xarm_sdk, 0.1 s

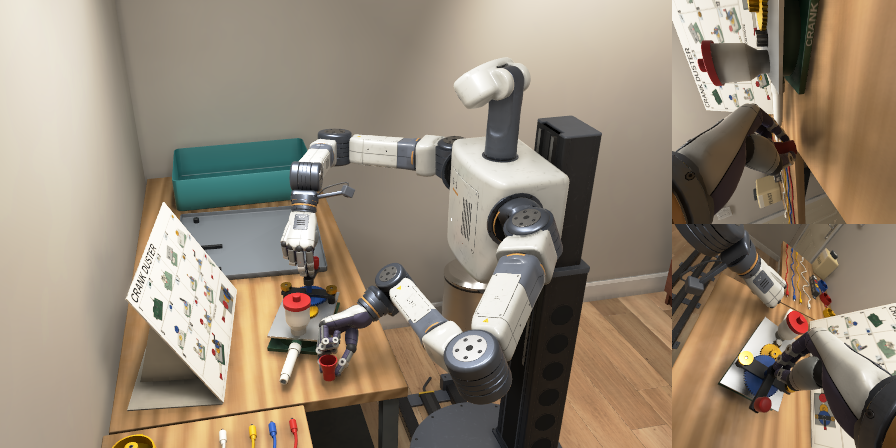R 497 -23 124, 0 0 -100, 34 94 0, 0, tips 15 42 124, 24 51 125, 6 51 125, -10 41 61, -21 40 55. L 495 229 36, 38 66 -64, -87 50 0, 8, tips 15 -30 125, 15 -61 126, 6 -44 65, -10 -40 57, -21 -40 52. Base. Camera 676 1303 926, -16 -88 -45, -98 20 -2
right.set_servo_cartesian([496.9, -22.7, 124.0, -179.9, 0.0, 159.9])
right.set_gripper_position(0)
right.move_thumb(15.0, 41.7, 124.4)
right.move_index(23.5, 50.5, 125.3)
right.move_middle(6.5, 50.8, 125.1)
right.move_ring(-10.0, 41.2, 60.8)
right.move_little(-21.1, 39.6, 55.1)
left.set_servo_cartesian([495.2, 228.8, 36.1, -179.9, 49.8, -119.7])
left.set_gripper_position(69)
left.move_thumb(14.9, -29.8, 124.5)
left.move_index(15.3, -61.3, 126.0)
left.move_middle(6.5, -43.9, 65.4)
left.move_ring(-9.6, -40.5, 57.5)
left.move_little(-21.1, -39.6, 52.3)
base.move(0.0, 0.0, 0.0)

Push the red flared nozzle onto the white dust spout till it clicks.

right.set_servo_cartesian([496.8, -22.8, 124.0, -179.9, 0.0, 159.9])
right.move_thumb(15.3, 45.1, 122.7)
right.move_index(23.2, 47.9, 124.4)
right.move_middle(6.3, 49.6, 124.0)
right.move_ring(-10.2, 41.4, 60.6)
right.move_little(-21.0, 39.6, 55.4)
left.set_servo_cartesian([498.9, 230.2, 79.0, -179.8, 47.2, -119.3])
left.set_gripper_position(0)
left.move_thumb(16.4, -47.0, 119.5)
left.move_index(17.7, -45.0, 120.6)
left.move_middle(6.5, -44.4, 63.4)
left.move_ring(-10.1, -41.1, 56.7)
left.move_little(-21.1, -40.3, 52.1)
